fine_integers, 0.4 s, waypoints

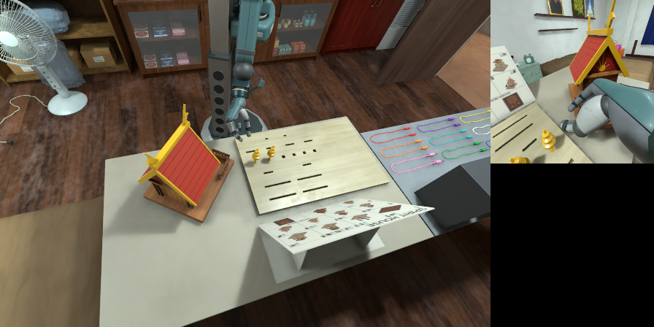R 117 -667 955, 53 -47 -71, -66 -75 0, 11, tips 15 28 124, 15 66 126, 7 43 74. Base. Camera 150 -1202 1588, -1 55 -84, 99 15 8
11689,-66724,95450,25013,-9472,10397,1146,1501,2804,12428,1515,6580,12567,674,4319,7413,0,0,0

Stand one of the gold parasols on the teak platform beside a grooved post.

11700,-66697,95461,25009,-9485,10371,1128,1498,2726,12359,1509,6544,12560,670,4326,7432,9581,-390,-850
